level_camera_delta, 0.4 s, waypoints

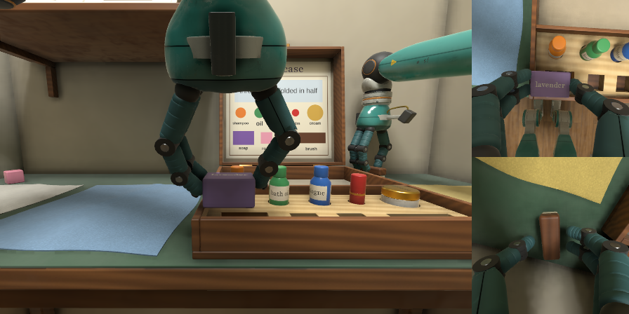R 347 77 492, 0 100 2, -93 1 -36, 42, tips 0 -30 146, 12 29 147, -12 29 147. L -7 43 197, 0 93 38, 100 0 0, 47, tips 0 32 145, 12 -32 146, -12 -32 146. Base. Head 0 7. Camera 118, 0 12 99, 100 0 0

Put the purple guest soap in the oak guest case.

R500502500500500500501t500500500i500500500m500500500 L517516500500500500485t500485496i500512498m500512498 E500500
